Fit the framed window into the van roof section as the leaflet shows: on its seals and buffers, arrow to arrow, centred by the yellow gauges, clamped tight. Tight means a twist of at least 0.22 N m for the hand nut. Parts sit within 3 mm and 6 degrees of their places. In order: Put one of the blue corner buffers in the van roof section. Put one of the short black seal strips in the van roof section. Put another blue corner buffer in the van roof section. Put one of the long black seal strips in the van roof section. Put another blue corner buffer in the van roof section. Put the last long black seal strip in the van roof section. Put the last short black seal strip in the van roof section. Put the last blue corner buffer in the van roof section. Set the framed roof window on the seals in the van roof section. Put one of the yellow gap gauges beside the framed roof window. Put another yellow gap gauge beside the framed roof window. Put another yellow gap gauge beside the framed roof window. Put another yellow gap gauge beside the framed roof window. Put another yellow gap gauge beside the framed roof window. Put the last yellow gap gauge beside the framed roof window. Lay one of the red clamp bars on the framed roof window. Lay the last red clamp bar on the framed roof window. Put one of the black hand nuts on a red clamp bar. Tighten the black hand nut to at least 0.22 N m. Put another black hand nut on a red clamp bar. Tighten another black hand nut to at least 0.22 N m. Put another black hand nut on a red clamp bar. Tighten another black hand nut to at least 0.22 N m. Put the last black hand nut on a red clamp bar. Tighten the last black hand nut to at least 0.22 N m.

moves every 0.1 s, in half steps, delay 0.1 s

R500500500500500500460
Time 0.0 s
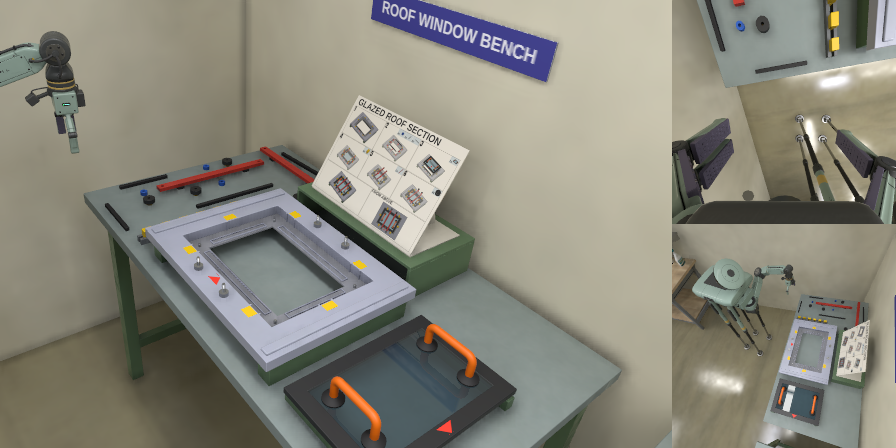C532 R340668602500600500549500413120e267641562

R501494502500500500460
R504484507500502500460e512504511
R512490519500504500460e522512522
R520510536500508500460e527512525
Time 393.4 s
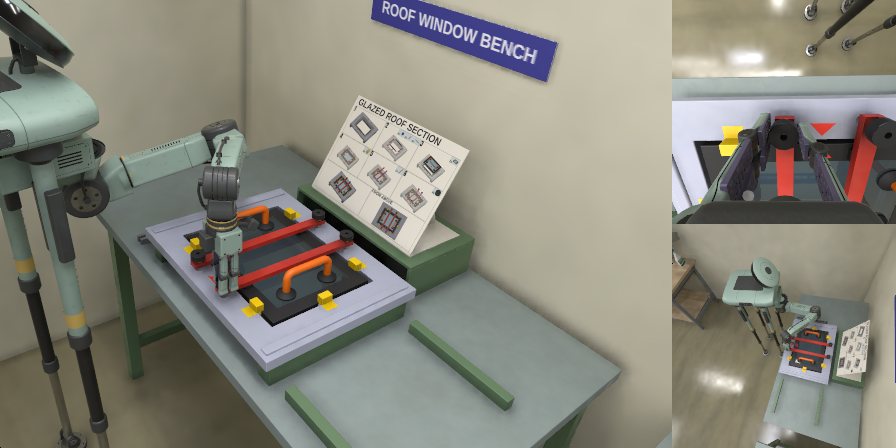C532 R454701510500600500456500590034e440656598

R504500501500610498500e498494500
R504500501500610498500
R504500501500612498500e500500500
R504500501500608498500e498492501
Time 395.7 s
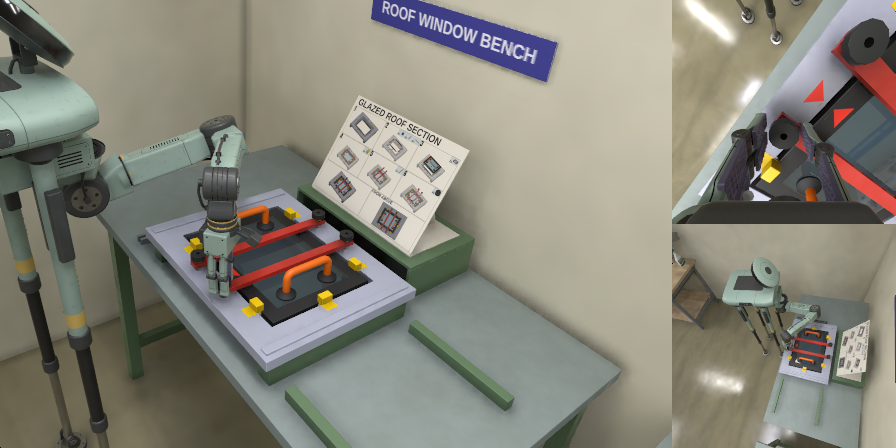C532 R454701510500600500501500600044e438651598

R500500500500392500500
R500498500498392500500e498496501
R500500500498390500500
R500502500500390502500e500500500
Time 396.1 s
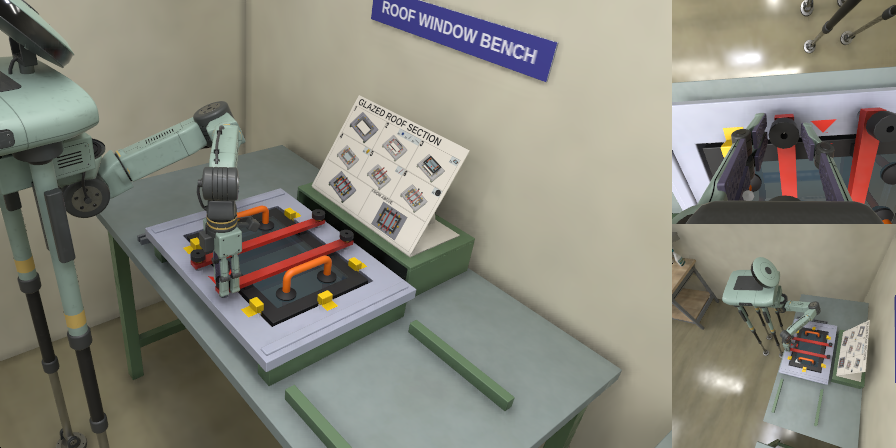C532 R454701510500600500421500561044e437647598

R500500500500390502500
R500500500500392500500e504510501
R500498500500390500500
R500500500500390500500e504510501
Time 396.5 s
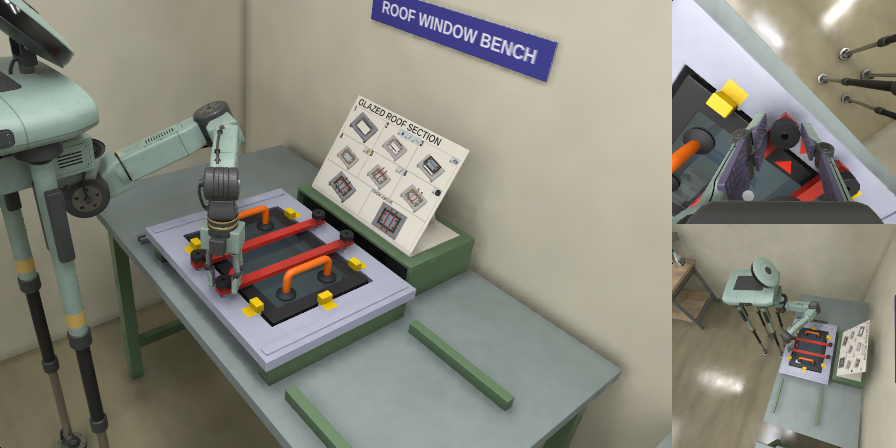C532 R454701510500600500401500483044e437647598

R500500500500388500500
R500500500500392500500e498496500
R500500500500392500500e498496500
R500500500500390500500e502504500
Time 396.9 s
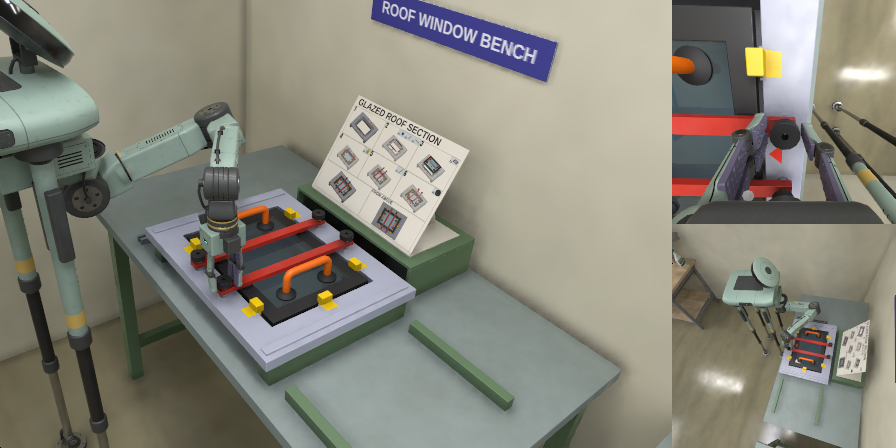C532 R454701510500600500438500421044e436646598

R500500500500390500500e502502500
R500500500500390500500e502506500
R500500500500392500500e500502500
R500500500500392500500e496492501
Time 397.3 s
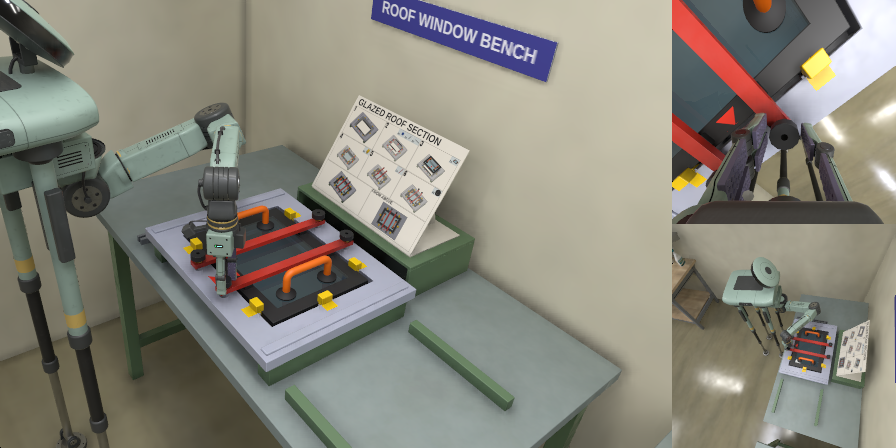C532 R454701510500600500516500401044e437647598

R500500500500390500500e500498502
R500500500500390500500
R500500500500392500500
R500500500500406500484e498496501
